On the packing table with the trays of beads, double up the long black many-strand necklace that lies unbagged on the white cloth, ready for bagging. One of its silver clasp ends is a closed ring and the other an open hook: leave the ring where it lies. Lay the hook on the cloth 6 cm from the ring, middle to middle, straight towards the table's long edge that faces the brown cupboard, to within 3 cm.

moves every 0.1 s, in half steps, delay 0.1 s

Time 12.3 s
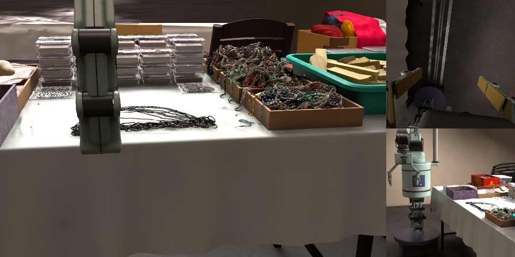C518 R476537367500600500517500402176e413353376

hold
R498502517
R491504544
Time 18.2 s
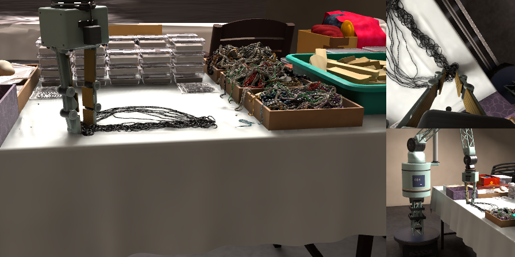C518 R439577500501600501442501419026e408381476

R496506496497500503490
R497508497499500501490
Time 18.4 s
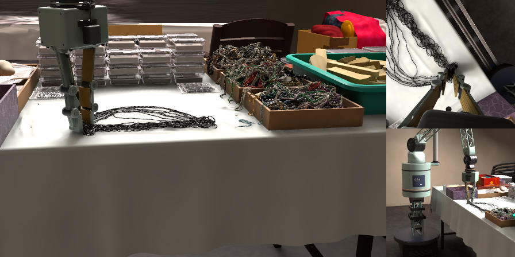C518 R439577500500600501442501418023e407381476

R499506499497500500490
R499506499499500501490
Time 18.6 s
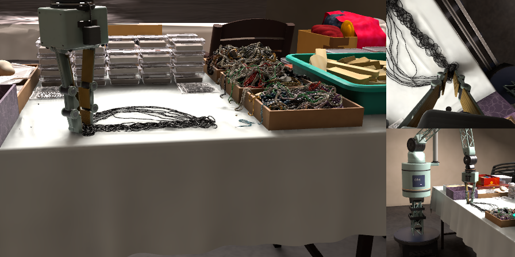C518 R439577500501600501442501418017e408381476

R497506497499500501492
R497506497499500501492
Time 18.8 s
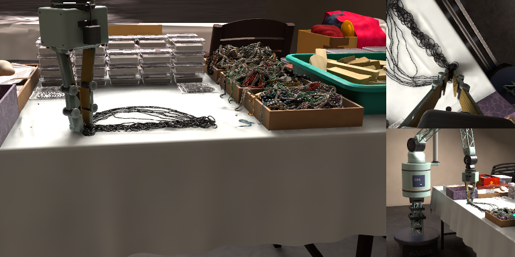C518 R439577501500600501442501418015e407381476

R497508497499500501493
R500506497499500501494
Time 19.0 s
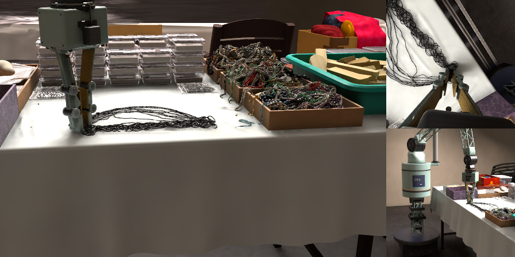C518 R439577500500600501443501418012e407381476

R500506497499500501494
R500506497499500501494
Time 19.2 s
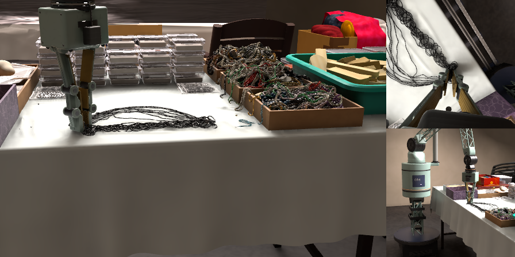C518 R439577500500600501443500418011e408381476

hold
hold
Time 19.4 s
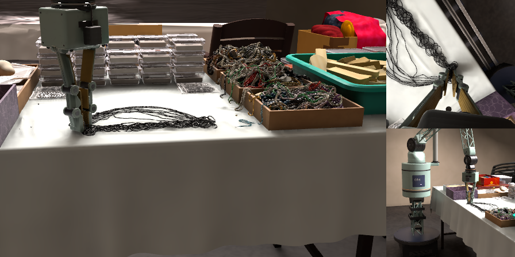C518 R439577501500600501443500418011e408381476

R500488497
R503470497499500499500
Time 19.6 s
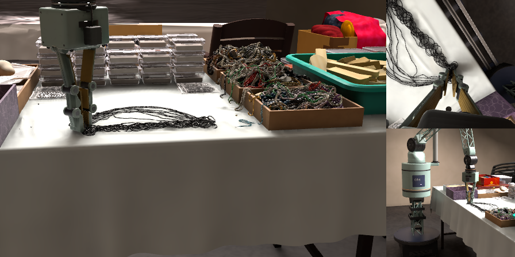C518 R439577500500600501443500418011e408381476

R510454496499494499500
R517452497500488500500
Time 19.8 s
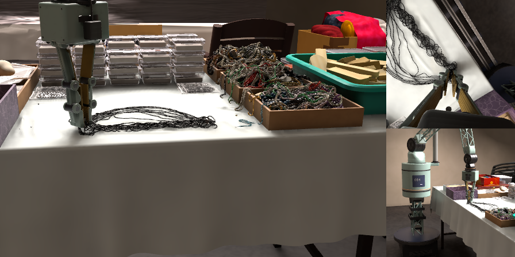C518 R439573500500600500443500418010e407379475

R518462495499486501500
R515476495499488501500
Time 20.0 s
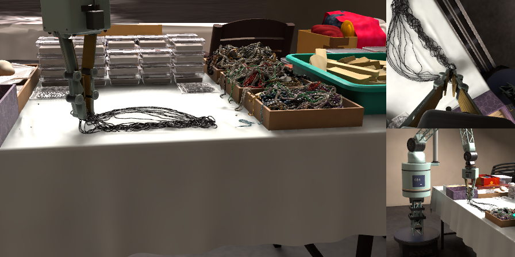C518 R442567499500600500448500415010e405374472

R508490497
hold
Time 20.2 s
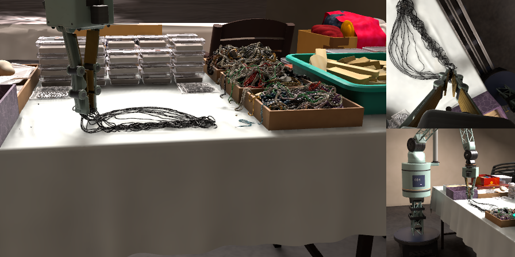C518 R443566499500600500450500413010e405374472

hold
R500500500
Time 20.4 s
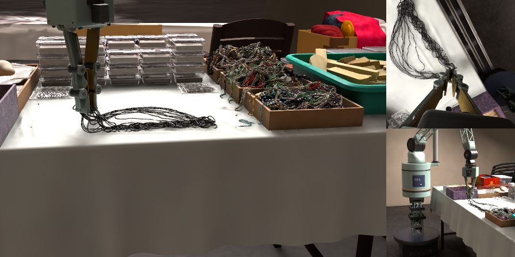C518 R443566499500600500450500413010e405373472

hold
hold
R508496494500486500500
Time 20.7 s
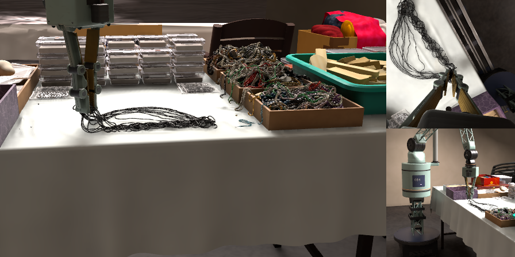C518 R443566499500600500450500413010e405373472

R518494490500470500500
R528490485501456501500
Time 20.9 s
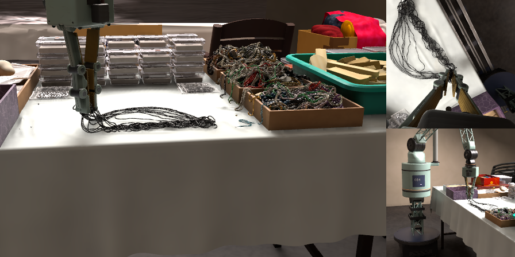C518 R443566499500600500453500412010e405373471

R536490485500448500500
R546488483501438499500
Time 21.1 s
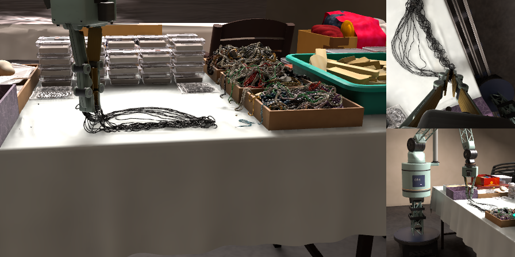C518 R446565497500600500467500406010e406373469

R555490483500432497500
R561492486500430500500
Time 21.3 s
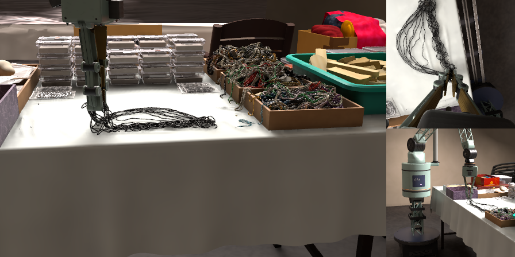C518 R450564496500600500487500401010e408373467

R562494490499432499500
R566494492500432497500
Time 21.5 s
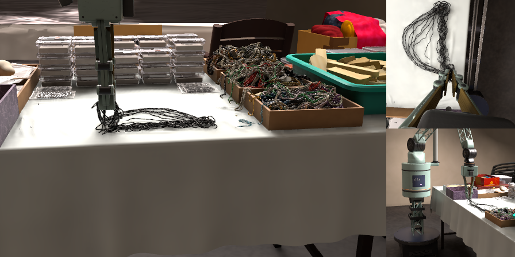C518 R456563494499600500512500401010e410374464

R568496493500430497500
R569498494500430497500
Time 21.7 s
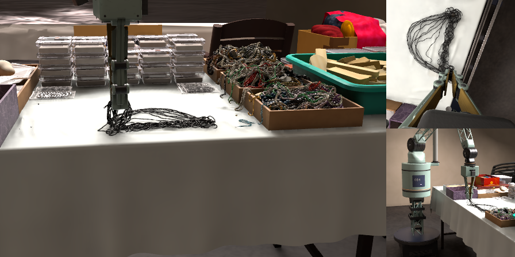C518 R463562493499600500536500407010e413376463

R572502497500430497500
R574502501500430497500
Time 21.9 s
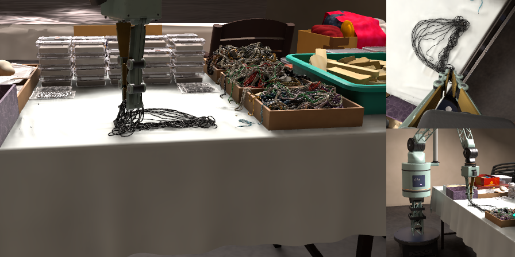C518 R470562493499600500558500419010e415378461

R572504506501430499500
R574508507500430497500
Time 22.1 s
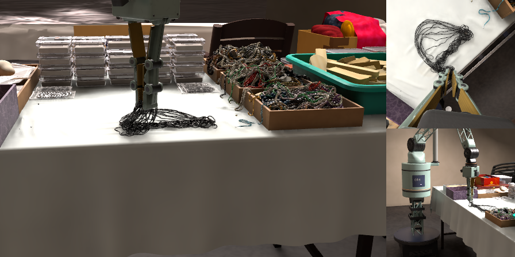C518 R478562493499600500576501435010e418381460

R575508508501432496500
R575514511501432496500
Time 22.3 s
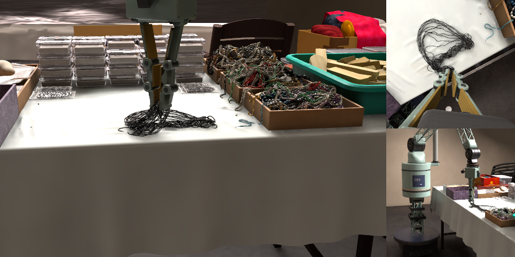C518 R485562494499600500590501457010e422386459

R575518514501430496500
R572526517503432497500
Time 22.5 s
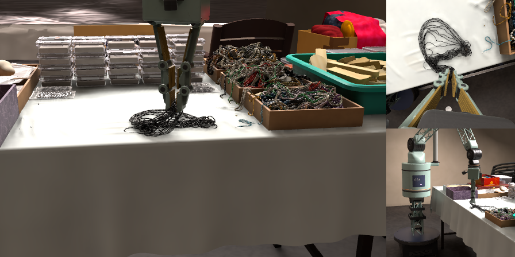C518 R493564495499600500598501480010e425390459

R568532518501438496500
R558542517501448496500
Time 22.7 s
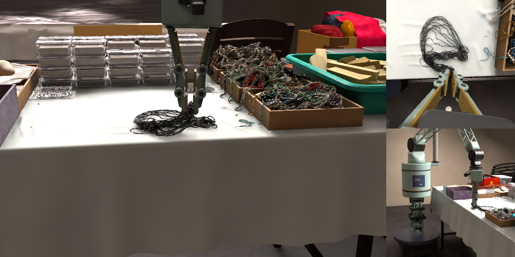C518 R500566496498600500600502504010e428397459

R544548515501462496500
R527544509501478496500
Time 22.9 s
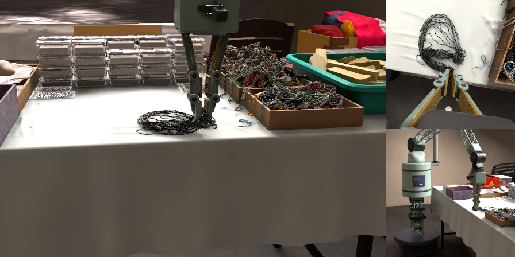C518 R507570498498600499597502524010e431404460

R513532504501490496500
R504516501
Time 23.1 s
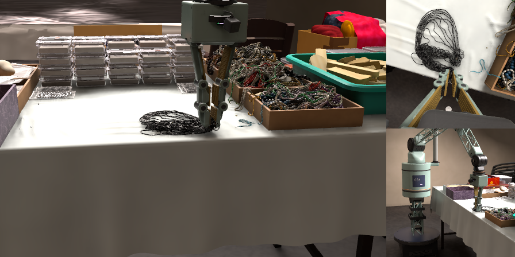C518 R510575499498600499595502532010e433410461

hold
hold
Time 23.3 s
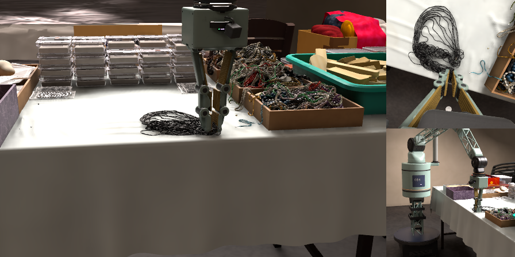C518 R511576499500600500594500534010e434411461

hold
hold
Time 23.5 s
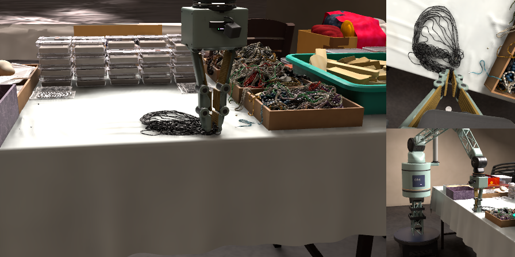C518 R511576499500600500594500534010e433411461

hold
R499502501500500500530
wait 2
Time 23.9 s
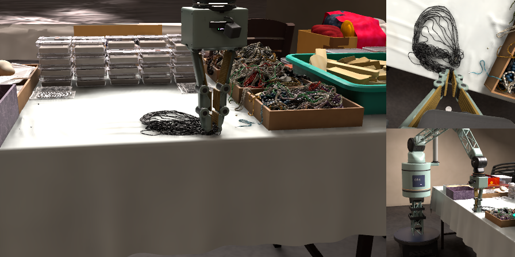C518 R511576499500600500594500534010e433411461

R499504499
hold
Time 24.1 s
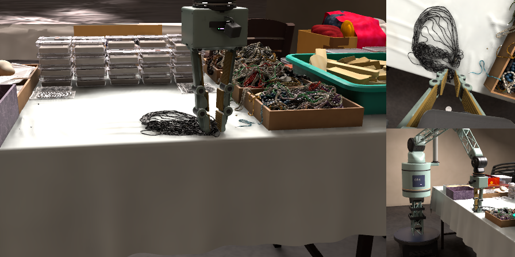C518 R511576500500600500594500534033e433411461

hold
hold
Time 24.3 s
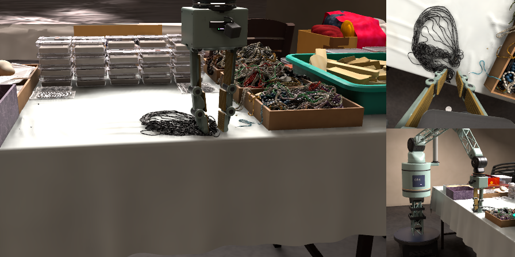C518 R511576499500600500594500534039e433411461

R499492499
R499478499500500500506
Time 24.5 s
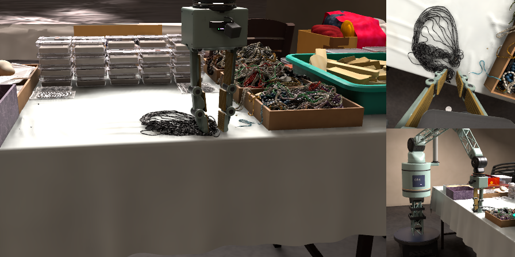C518 R511576499500600500594500534039e433411461

R499452501
R497432503500500500540
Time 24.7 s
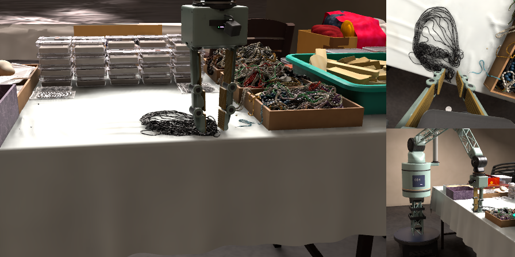C518 R511575499500600500594500534040e433409461

R496414510500500500540
R495404517500500503540
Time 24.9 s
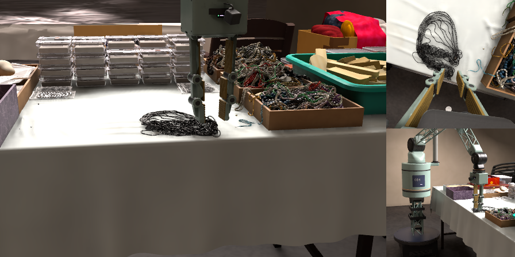C518 R510568500501600500594499534049e431404460

R491408524500500503540
R491426527499500501540
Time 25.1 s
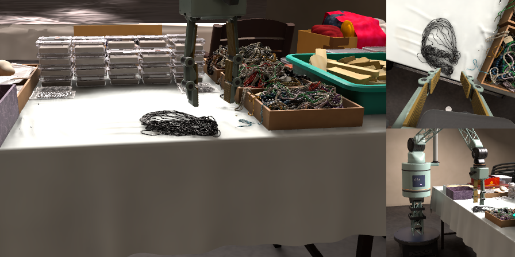C518 R510558501501600500594499534077e428398460

R492448526499500501540
R495468520499500501536
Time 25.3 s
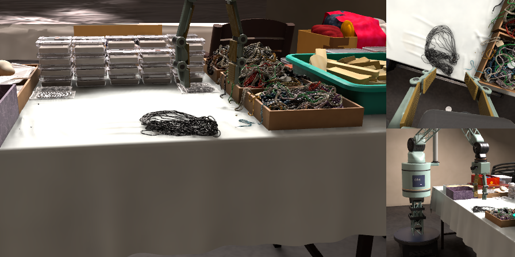C518 R509550504501600501594499534106e425393460

R496484510
hold
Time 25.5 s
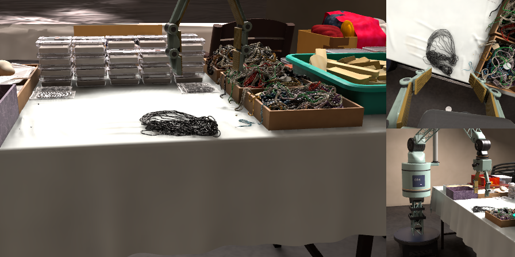C518 R508546506501600500594499534135e424391461

R500500500
hold
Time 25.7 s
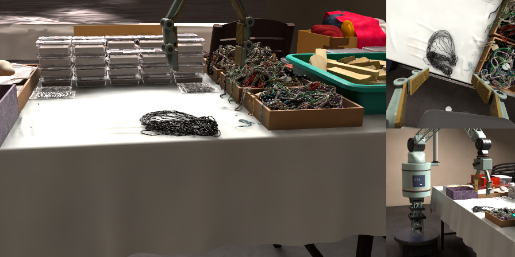C518 R508545506501600500594500534142e424391461

hold
hold
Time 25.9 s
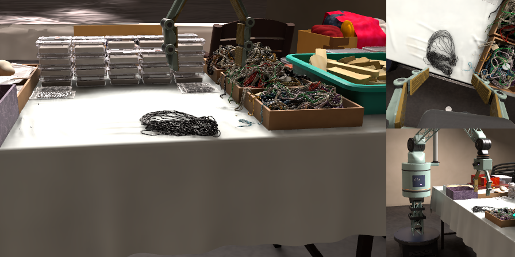C518 R508546506500600500594500534142e424391461

hold
hold
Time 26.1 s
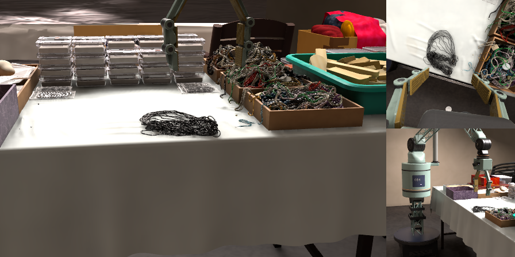C518 R508545506500600500594500534142e424391461

hold
hold
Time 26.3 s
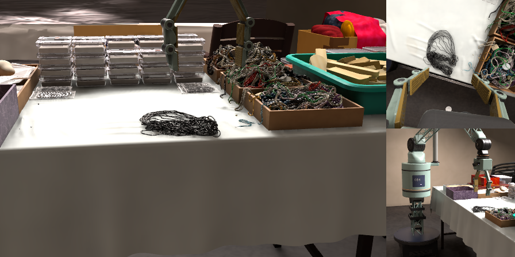C518 R508545506500600500594500534142e424391461

hold
hold
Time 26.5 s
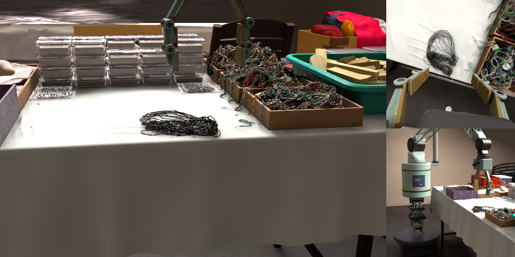C518 R508546506500600500594500534142e424391461

hold
hold
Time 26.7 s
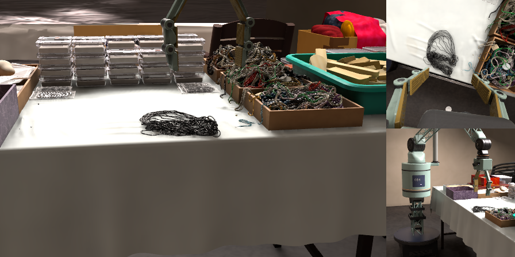C518 R508546506500600500594500534142e424391461

done
